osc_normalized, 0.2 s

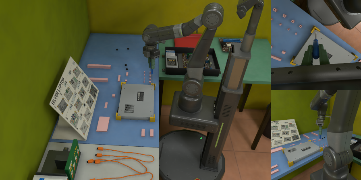R 324 -53 172, -8 11 -99, -77 63 13, 13. Base. Camera 95 1314 1151, 18 -74 -65, -97 -24 0

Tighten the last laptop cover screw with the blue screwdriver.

[0.006, -0.007, -0.001, -0.054, 0.072, -0.635, 0.92, 0.000, 0.000, 0.000]
